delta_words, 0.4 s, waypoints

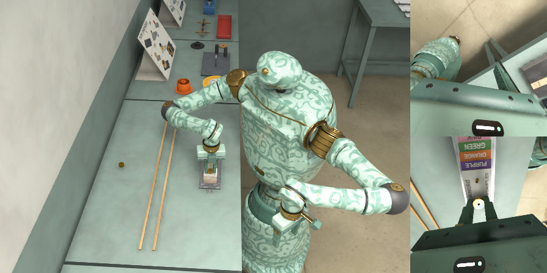R 33 1177 1213, 0 100 0, 100 0 10, 23. L 269 1089 814, 0 100 0, -80 0 -60, 73. Base. Camera 1251, 1 64 77, 100 -1 0

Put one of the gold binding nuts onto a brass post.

R right 0 ccw 11 open 10 L down 1 tipaway 0 B500500501
